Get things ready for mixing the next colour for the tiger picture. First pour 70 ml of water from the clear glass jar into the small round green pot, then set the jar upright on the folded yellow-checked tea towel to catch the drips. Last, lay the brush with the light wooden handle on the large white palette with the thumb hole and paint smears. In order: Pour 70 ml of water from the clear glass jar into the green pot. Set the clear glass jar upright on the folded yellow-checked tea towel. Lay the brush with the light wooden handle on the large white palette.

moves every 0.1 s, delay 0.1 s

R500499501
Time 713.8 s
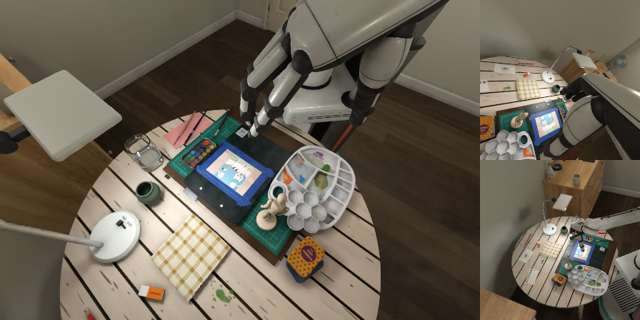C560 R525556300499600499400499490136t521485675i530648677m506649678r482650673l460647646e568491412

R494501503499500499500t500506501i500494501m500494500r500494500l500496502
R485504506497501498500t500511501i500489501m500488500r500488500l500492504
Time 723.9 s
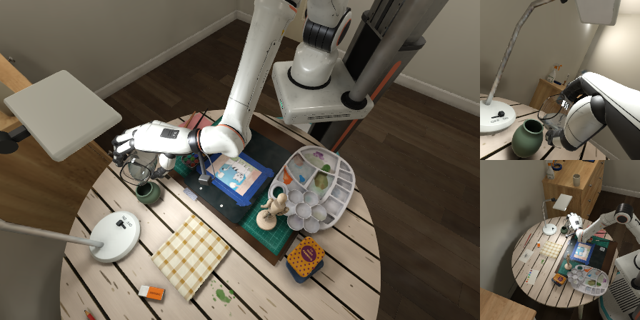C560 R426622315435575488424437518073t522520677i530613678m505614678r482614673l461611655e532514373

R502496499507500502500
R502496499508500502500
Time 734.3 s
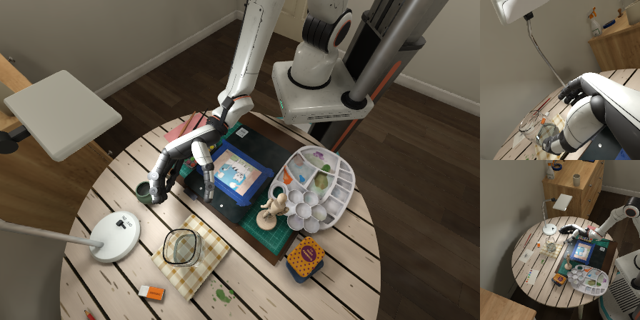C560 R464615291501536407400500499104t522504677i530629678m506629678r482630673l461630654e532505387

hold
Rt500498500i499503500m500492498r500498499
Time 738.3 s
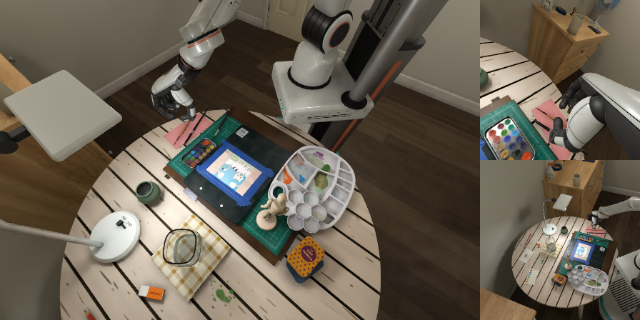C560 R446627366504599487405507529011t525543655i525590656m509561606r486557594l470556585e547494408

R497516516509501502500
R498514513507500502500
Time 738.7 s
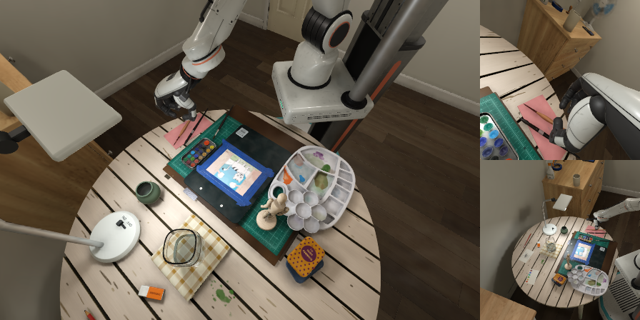C560 R445634373501600498405501531011t525543655i525590656m509561606r486557594l470556585e542496405

R501502502501500501500
hold
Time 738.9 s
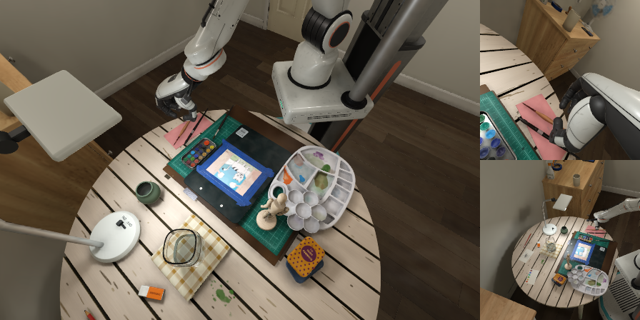C560 R445635373500600499405500531011t525543655i525590656m509561606r486557594l470556585e541497404

hold
R501499500
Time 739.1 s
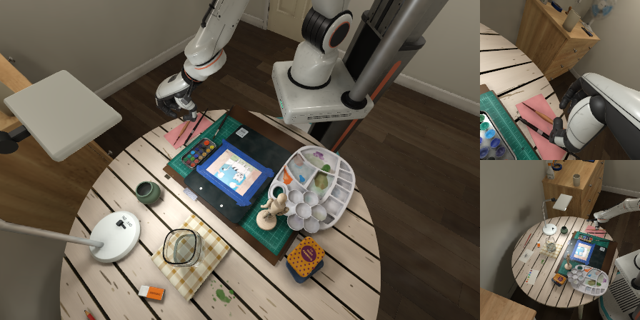C560 R445635374500600500405500531011t525543655i525590656m509561606r486557594l470556585e541497404

hold
hold
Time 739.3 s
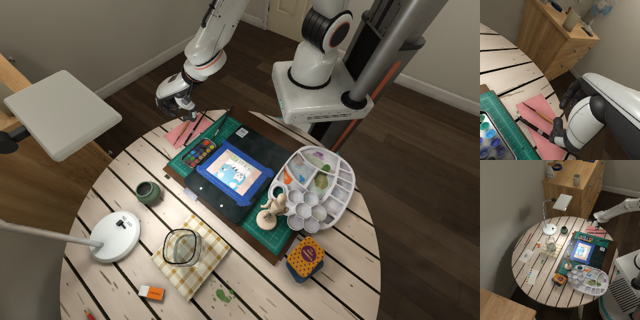C560 R445635373500600500405500531011t525543655i525590656m509561606r486557594l470556585e541497404

R501500501
hold
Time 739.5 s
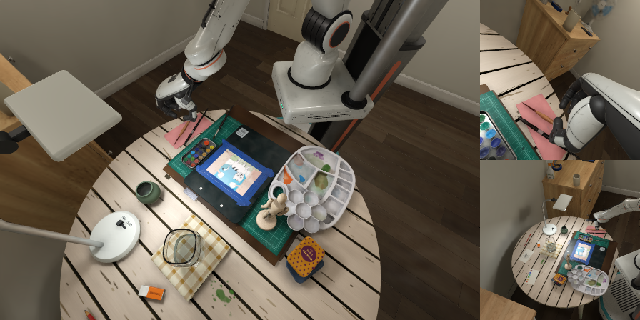C560 R445635373500600500405500531011t525543655i525590656m509561606r486557594l470556585e541497404

hold
hold
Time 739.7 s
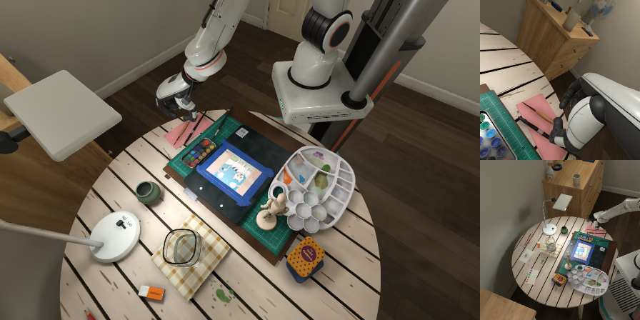C560 R445635373500600500405500531011t525543655i525590656m509561606r486557594l470556585e541497404

R500510499
R500520498
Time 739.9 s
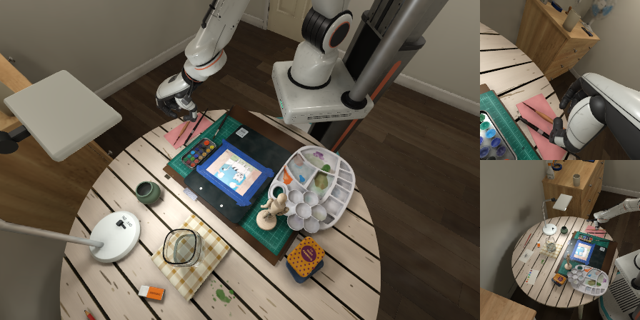C560 R445635373500600500405500531011t525543655i525590656m509561606r486557594l470556585e541497404

R501523499
R501520500
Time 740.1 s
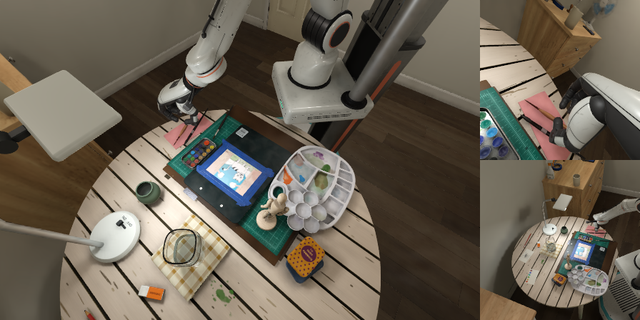C560 R445641373500600500405500531011t525543655i525590656m509561606r486557594l470556585e537498402

R501516500
R500510500
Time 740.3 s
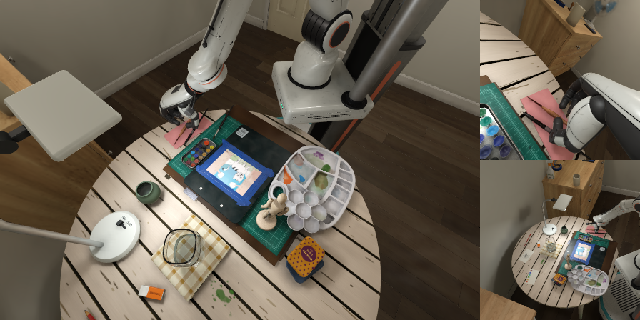C560 R445645373500600500405500531011t525543655i525590656m509561606r486557594l470556585e534500400

R500504501
R501500501
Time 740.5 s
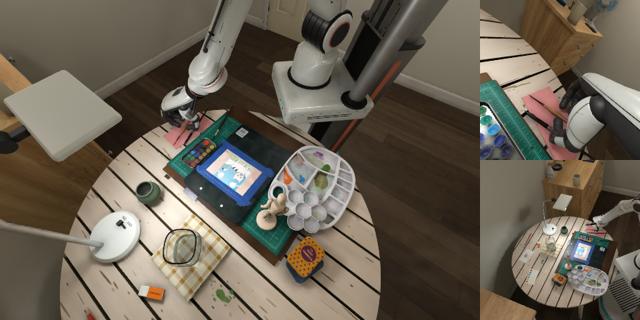C560 R445647372500600500405500531011t525543655i525590656m509561606r486557594l470556585e533501399

hold
hold
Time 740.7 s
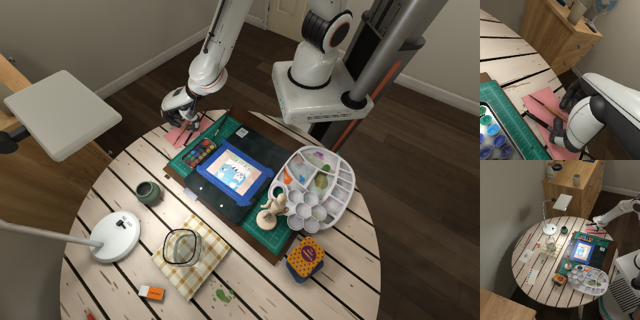C560 R445647373500600500405500531011t525543655i525590656m509561606r486557594l470556585e532501399

hold
hold
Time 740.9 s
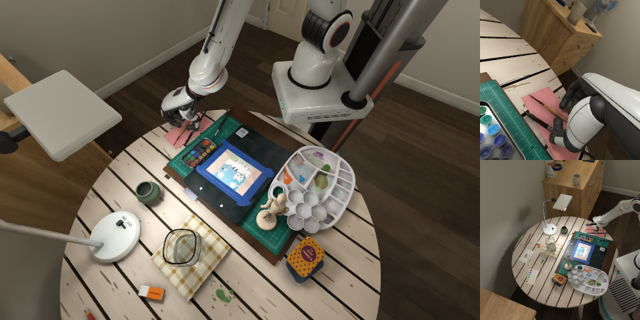C560 R445647373500600500405500531011t525543655i525590656m509561606r486557594l470556585e532501399

R500499501
hold
